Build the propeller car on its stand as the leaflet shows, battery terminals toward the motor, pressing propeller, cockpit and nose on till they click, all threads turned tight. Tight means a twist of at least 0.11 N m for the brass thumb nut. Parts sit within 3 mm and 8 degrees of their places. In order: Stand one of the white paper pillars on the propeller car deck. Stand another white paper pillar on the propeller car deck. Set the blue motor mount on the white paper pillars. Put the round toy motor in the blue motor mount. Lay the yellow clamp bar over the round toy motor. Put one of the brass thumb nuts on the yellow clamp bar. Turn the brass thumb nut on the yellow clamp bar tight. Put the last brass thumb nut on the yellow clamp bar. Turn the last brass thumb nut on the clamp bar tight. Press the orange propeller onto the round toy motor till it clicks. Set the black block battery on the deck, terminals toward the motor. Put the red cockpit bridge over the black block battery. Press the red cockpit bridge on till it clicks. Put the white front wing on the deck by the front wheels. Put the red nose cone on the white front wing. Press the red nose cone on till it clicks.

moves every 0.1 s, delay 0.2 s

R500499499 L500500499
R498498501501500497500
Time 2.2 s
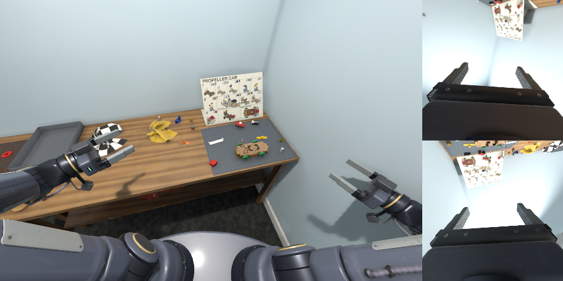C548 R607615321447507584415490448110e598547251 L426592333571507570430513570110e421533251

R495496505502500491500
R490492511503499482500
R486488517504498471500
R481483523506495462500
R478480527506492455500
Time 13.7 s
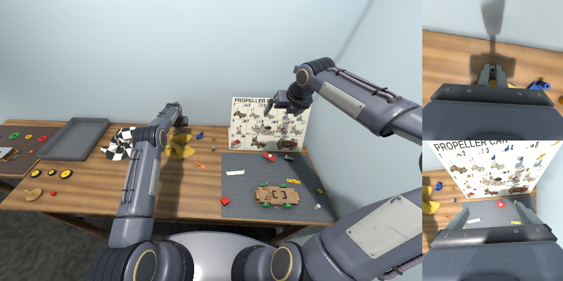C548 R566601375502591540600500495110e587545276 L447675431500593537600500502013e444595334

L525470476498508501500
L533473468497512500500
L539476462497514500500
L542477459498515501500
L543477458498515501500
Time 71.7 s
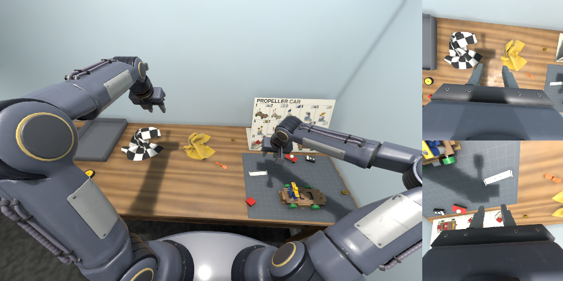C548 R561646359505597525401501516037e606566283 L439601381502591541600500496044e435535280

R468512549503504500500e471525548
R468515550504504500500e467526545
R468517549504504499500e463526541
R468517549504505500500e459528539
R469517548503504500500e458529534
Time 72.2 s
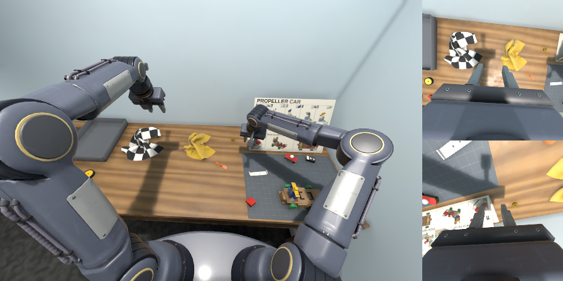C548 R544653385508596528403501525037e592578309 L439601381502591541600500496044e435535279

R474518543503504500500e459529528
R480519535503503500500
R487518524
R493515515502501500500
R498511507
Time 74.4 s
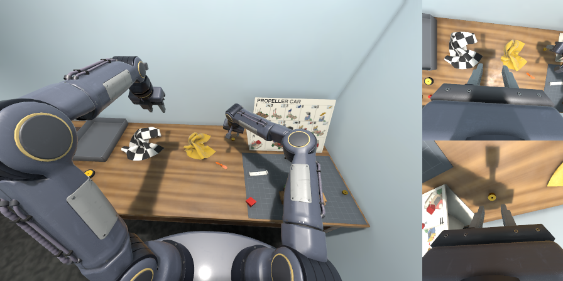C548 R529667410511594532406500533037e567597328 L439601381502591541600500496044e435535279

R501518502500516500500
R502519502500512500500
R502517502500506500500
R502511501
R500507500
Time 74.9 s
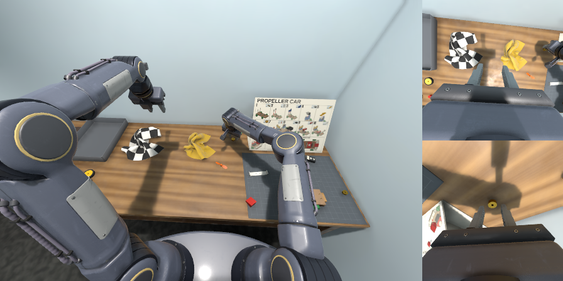C548 R530676411518594528416500554037e560602330 L439601381502591541600500496044e435535279

R501502500
hold
hold
hold
R500499499501500500474
hold
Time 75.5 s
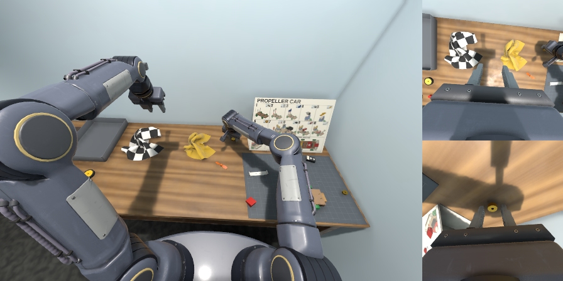C548 R530679412519594528416500554037e559604330 L439601381502591541600500496044e435535279

hold
hold
hold
hold
hold
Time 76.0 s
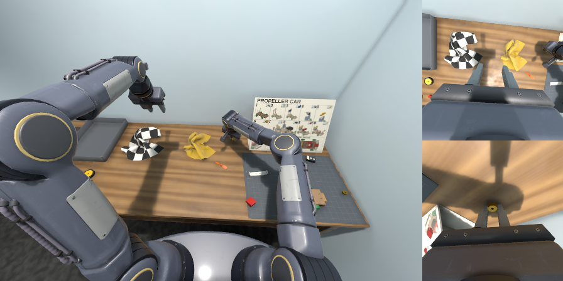C548 R530679412519594529416500554021e560604330 L439601381502591541600500496044e435535279

R500494499e501502500
R500488498
R501479494
R502472489500501500500
R505465478499502500500
R507464466499503500500
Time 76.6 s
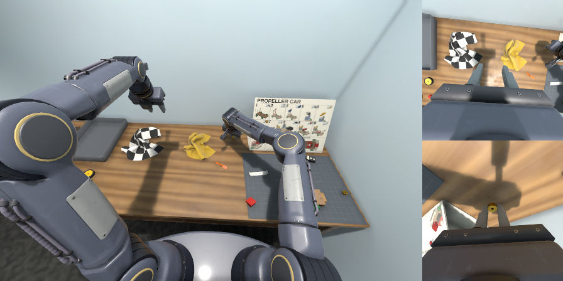C548 R530673410519594529416500554021e561602330 L439601381502591541600500496044e435535279

R510465455500503500500e533464480
R511467448499504500500e534466476
R512468445499504500500
R511469445499504500500
R511469444499504501500
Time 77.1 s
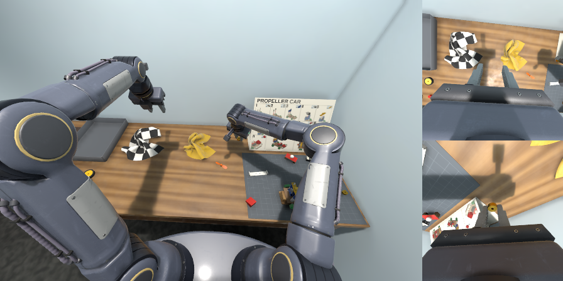C548 R534655390520594528419500559021e575584321 L439601381502591541600500496044e435535279

R513470444499504500500e523467464
R518475447499504500500e522472463
R525480449499505500500e522472458
R534488453499505500500e522475454
R541495456499504500500e521477449
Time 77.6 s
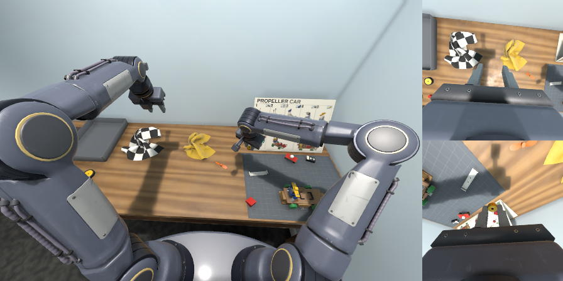C548 R542641362522594527423500564021e588565303 L439601381502591541600500496044e435535280

R546501460500504500500e518480447
R550504461500504500500
R553505461500504500500
R551506462499504500500
R543508467499504500500
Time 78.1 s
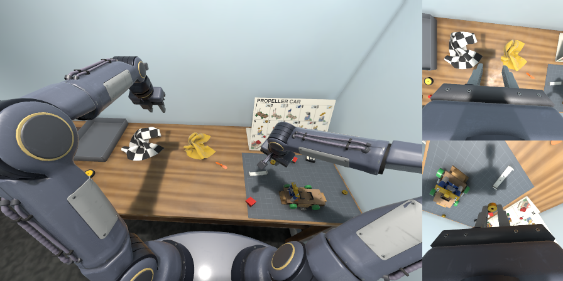C548 R566640341524594525429500570021e597552275 L439601381502591541600500496044e435535280

R537512472500503499500
R526515480500502499500
R516516488500501500500
R507513494
R502509498
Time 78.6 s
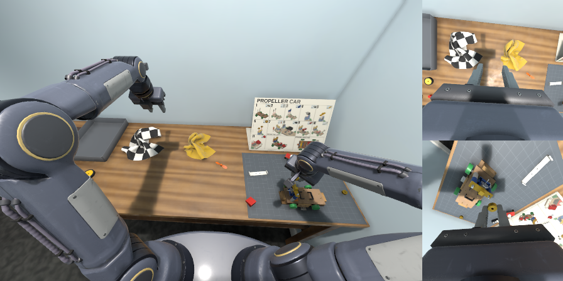C548 R585646327525594523432500574021e592543255 L439601381502591541600500496044e435535280

R500504499
hold
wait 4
R499500499
R500502499
R500504499e508506503
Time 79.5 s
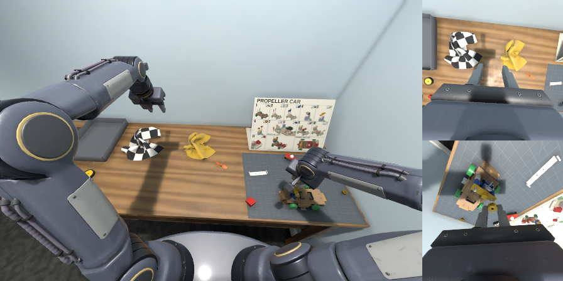C548 R586650326525594523432500574021e594545256 L439601381502591541600500496044e435535280

R500505499
R500505499
R500505499
R499504499
hold
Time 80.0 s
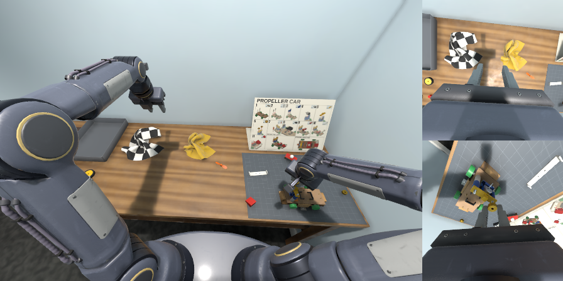C548 R586652326525594523433500574021e597547258 L439601381502591541600500496044e435535280

hold
hold
R500500499500501500510
R500500499500501500508
hold
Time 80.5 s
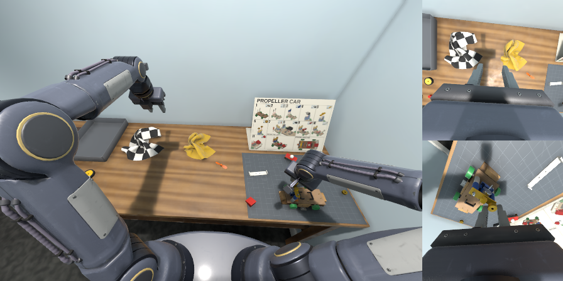C548 R586653326525594523432500574021e598548258 L439601381502591541600500496044e435535280

hold
hold
R500499499498500502500
R499499499496500505500
R499500499493500508500
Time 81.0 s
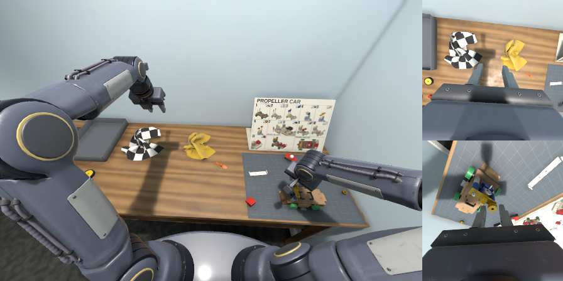C548 R586654326525594523433500574029e598548259 L439601381502591541600500496044e435535280

R498500498490500511500
R498499498489500513500
R498499498490498512500
R498499498491491509500
R498499498494481505500
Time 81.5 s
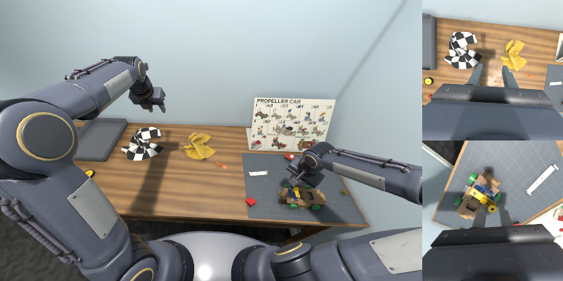C548 R586654326510599509433500574029e603552259 L439601381502591541600500496044e435535280

R499499499497468502500
R500499499499456501500e513514499
R500499499500451500500
R500499499500452500500
R499500499500457500500e511514499
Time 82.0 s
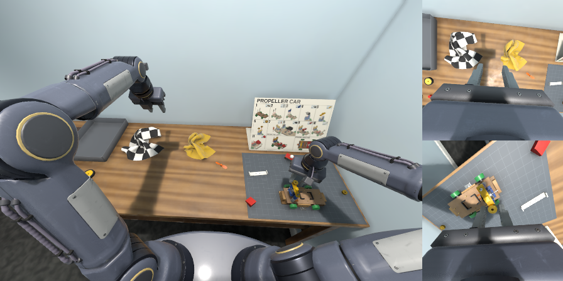C548 R585653325500600500408500539029e609559260 L439601381502591541600500496044e435535280

R500500499500467500500
R499499499500482500500
hold
hold
hold
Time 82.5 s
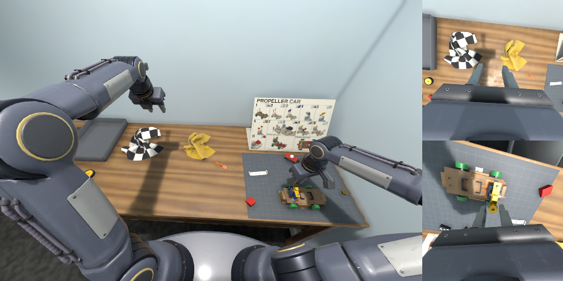C548 R585653325499600500403499474029e614564259 L439601381502591541600500496044e435535280

R500500499501500500500
R500500499501500500484
R500499499500506500500
R499499499500515500500
R499499499500531499500
R500499499500547499500e490489503
